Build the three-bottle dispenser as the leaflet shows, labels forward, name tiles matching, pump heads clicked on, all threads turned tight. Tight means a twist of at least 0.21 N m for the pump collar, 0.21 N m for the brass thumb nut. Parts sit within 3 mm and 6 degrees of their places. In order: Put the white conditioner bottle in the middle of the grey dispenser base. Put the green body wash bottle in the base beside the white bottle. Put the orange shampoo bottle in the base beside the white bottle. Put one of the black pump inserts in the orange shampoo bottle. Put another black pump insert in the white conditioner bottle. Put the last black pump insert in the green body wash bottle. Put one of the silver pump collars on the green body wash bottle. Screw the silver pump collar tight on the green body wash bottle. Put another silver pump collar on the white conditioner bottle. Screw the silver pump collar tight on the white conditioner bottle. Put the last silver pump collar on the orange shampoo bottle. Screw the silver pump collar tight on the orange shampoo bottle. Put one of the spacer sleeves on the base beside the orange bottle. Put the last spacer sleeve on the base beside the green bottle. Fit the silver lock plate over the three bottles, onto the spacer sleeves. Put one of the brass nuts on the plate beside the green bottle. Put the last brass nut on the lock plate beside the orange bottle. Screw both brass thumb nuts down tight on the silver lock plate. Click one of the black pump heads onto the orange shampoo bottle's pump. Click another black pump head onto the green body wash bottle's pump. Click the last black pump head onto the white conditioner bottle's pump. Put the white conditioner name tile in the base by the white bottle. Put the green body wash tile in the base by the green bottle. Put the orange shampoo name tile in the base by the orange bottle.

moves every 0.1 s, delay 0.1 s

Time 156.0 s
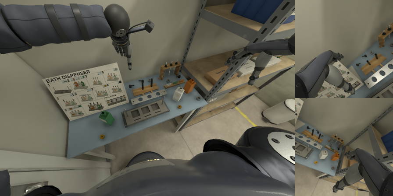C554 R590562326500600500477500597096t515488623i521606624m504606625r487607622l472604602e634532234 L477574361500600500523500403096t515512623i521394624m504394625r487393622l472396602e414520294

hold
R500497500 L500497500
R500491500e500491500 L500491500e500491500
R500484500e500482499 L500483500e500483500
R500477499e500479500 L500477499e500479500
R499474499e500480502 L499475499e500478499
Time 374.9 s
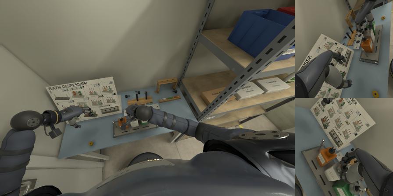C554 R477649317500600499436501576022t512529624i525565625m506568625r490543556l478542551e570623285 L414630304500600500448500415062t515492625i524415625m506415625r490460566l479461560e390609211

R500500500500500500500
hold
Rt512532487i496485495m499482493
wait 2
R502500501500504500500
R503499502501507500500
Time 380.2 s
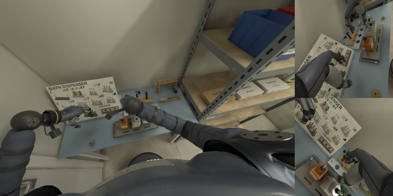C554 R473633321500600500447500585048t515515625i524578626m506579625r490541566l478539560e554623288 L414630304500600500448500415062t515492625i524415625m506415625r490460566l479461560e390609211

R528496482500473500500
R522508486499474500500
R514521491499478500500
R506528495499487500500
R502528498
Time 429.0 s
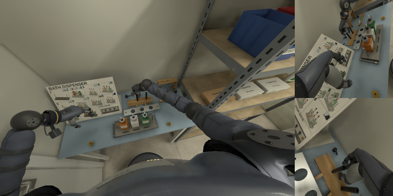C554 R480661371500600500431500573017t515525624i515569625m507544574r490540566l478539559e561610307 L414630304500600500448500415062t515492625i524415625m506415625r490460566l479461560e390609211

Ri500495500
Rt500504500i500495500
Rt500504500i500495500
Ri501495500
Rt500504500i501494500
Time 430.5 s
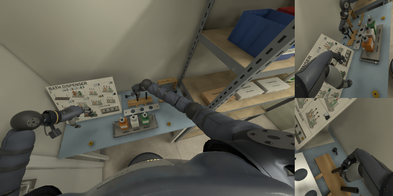C554 R480661371500600500431500573002t515533624i516558625m507544569r490540561l479540555e561610307 L414630304500600500448500415062t515492625i524415625m506415625r490460566l479461560e390609211

R500497500m500500497r500501497l500501498
R500485500
R500471499m500500497r500501498l500501498e507491508
R496464491
R491463481499500500500t503512497i501488496m500501498r499501498l500501498
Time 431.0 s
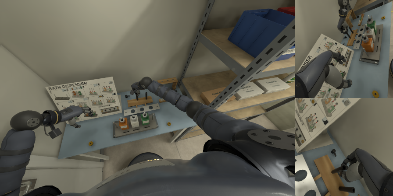C554 R480655371500600500431500573002t515533624i517558625m507544565r490541558l479541553e563608308 L414630304500600500448500415062t515492625i524415625m506415625r490460566l479461560e390609211

R484469470
R479475462
R477481456
R477483455
R477483456
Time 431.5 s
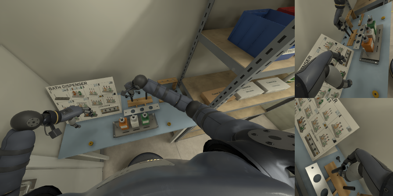C554 R471639354500600500431500573003t516533624i516558625m507545563r490542556l478542551e561609308 L414630304500600500448500415062t515492625i524415625m506415625r490460566l479461560e390609211

R477483457
R477484456
R477484456
R477484456
R478485457
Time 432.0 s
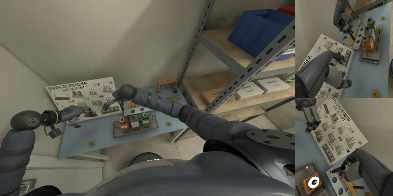C554 R458630329500600500431500573003t516533624i516558625m507545563r490542556l478542551e549612304 L414630304500600500448500415062t515492625i524415625m506415625r490460566l479461560e390609211

R480489461e475500494
R482495467
R488505477
R494513487
R498510495t500512496r500501500
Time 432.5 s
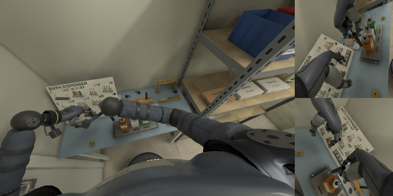C554 R448626310500600500431500573003t516533624i516558625m507545563r490542556l478542551e537613300 L414630304500600500448500415062t515492625i524415625m506415625r490460566l479461560e390609211

hold
R500500500
hold
hold
R500501500501500501500
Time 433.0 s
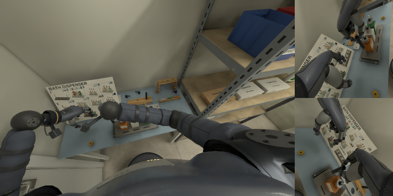C554 R447629309500600499431501573003t515534624i516558626m507545563r490542556l478542551e537614298 L414630304500600500448500415062t515492625i524415625m506415625r490460566l479461560e390609211

hold
R500502500501500501500
R500503499
R500504499
R500504500
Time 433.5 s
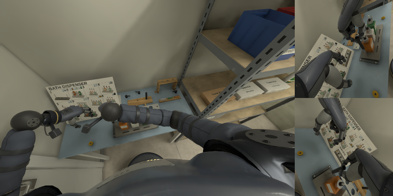C554 R447630309499600501431498573003t515534624i516558626m507545563r490542556l478542551e538615298 L414630304500600500448500415062t515492625i524415625m506415625r490460566l479461560e390609211

R500504500
R500503500
R501502500
hold
hold
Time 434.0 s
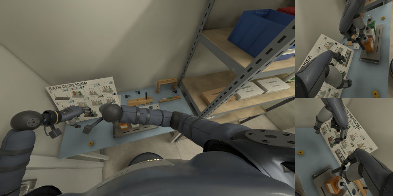C554 R447632309499600501431499573003t515534624i516558626m507545563r490542556l478542551e539615297 L414630304500600500448500415062t515492625i524415625m506415625r490460566l479461560e390609211

Rt503512496r500501500
hold
R500501500
R500502500
R500503500
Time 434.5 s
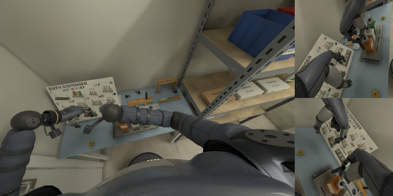C554 R447632309499600501431499573003t516534624i516558626m507545563r490543556l478542551e539616297 L414630304500600500448500415062t515492625i524415625m506415625r490460566l479461560e390609211

R500505500
R500510500
R500515500
R501522500t500511496
R501524500
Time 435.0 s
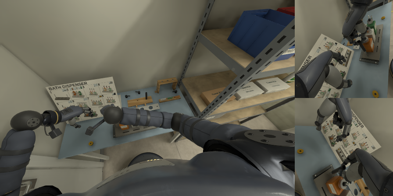C554 R447637309499600501431499573003t517534624i516558626m507545563r490543556l478542551e540617296 L414630304500600500448500415062t515492625i524415625m506415625r490460566l479461560e390609211

R501525500
R500525499
R500525499e506504497
R500523500
R500519500
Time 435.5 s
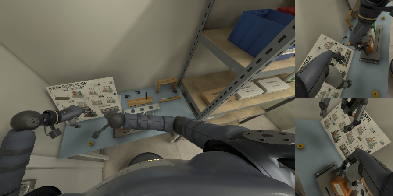C554 R447651309499600501431499573003t516533624i516558625m507545563r490543556l478542551e544619293 L414630304500600500448500415062t515492625i524415625m506415625r490460566l479461560e390609211

R500514500
R501507500
R501502500
R500500500
hold
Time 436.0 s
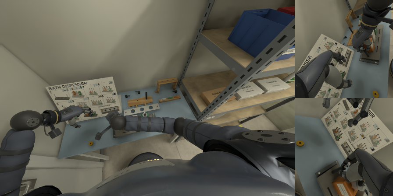C554 R447656309499600501431498573003t516533624i516558625m507545563r490543556l478542551e545621291 L414630304500600500448500415062t515492625i524415625m506415625r490460566l479461560e390609211

Rt501509498i502491497
Rt500503499i500497499
Rt500499500i500501500
Rt500498500i499502500
Rt500497500i499503500
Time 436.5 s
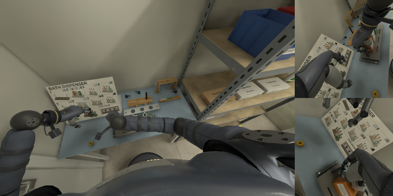C554 R447656309499600501431499573006t515531624i516560626m507545563r490543556l478542551e545621291 L414630304500600500448500415062t515492625i524415625m506415625r490460566l479461560e390609211

Rt500496500i499504500
Rt500494500i499508500m500498503r500498503l500498504
Rt500497500i500506500m500499503r500499503l500499503
Rt500498500m499499508r500498506l501498506
Rr500499504l501499503
R500497500m500500504l500500502
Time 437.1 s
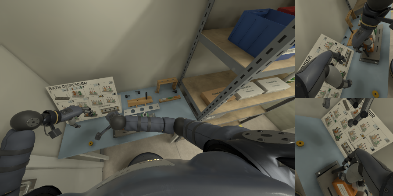C554 R447656309499600501431499573014t515526624i515567626m507544567r490542560l478540554e545620291 L414630304500600500448500415062t515492625i524415625m506415625r490460566l479461560e390609211

R500484500m500500502r500500502l500500502
R501470501t500498501i500501500m500500502r500500502
R503459504500501500500r500500502
R508455509500503500500t500499500m500500502r500500502l500500502e495489515
R517462521500504499500m500500502
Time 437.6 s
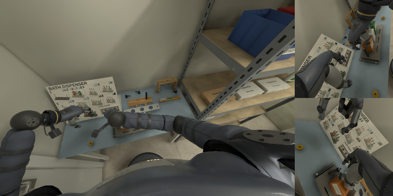C554 R448644309499600501432498573016t515524625i515569626m506543572r490541564l478539558e543619294 L414630304500600500448500415062t515492625i524415625m506415625r490460566l479461560e390609211

R526473533499504499500
R531485540499503500500r500499501l501500501
R533494543500503500500
R534499543500504500500
R533500543500504500500
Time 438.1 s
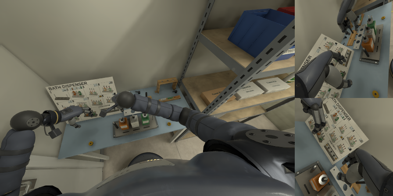C554 R461632327499600501437499578016t515525624i515569626m506543574r490540566l479539560e552614302 L414630304500600500448500415062t515492625i524415625m506415625r490460566l479461560e390609211

R533500543500504499500
R533500543500504499500e527488509
R534500543500504500500
R534500544500504500500
R533502543500504500500
